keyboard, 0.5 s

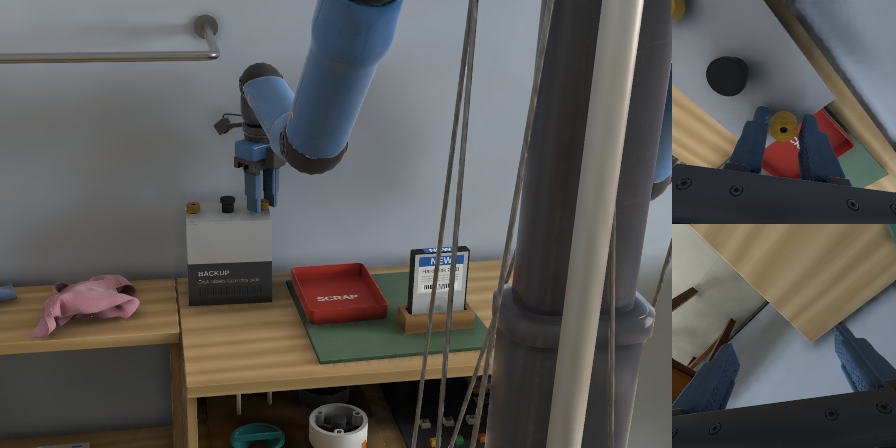R 461 608 1729, -1 99 10, -93 -4 37, 94. L -120 630 1687, 0 100 0, 66 -1 75, 32. Base. Camera 813, 1 37 93, 100 -3 0

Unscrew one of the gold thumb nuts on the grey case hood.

L> r1 q43 x13
